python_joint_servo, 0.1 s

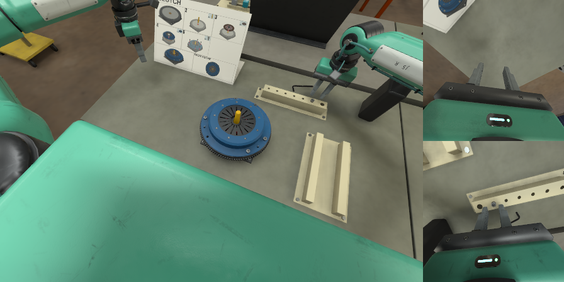R joints 88 27 -98 74 -89 81 51, 703 -154 911, 0 1 -100, 7 100 1, 25. L joints 96 73 -96 97 92 -90 -23, 552 495 989, -1 -1 -100, -73 -68 1, 46. Torso joints 631. Base. Camera 115 27 1403, 43 19 -88, 40 -92 0
right.servo_j([1.540, 0.469, -1.704, 1.290, -1.547, 1.410, 0.888])
right.gripper.move(0.025)
left.servo_j([1.681, 1.279, -1.683, 1.701, 1.611, -1.564, -0.406])
left.gripper.move(0.046)
torso.move(0.631)
base.move(0.000, 0.000, 0.000)

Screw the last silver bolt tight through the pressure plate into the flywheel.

right.servo_j([1.508, 0.460, -1.715, 1.276, -1.567, 1.380, 0.885])
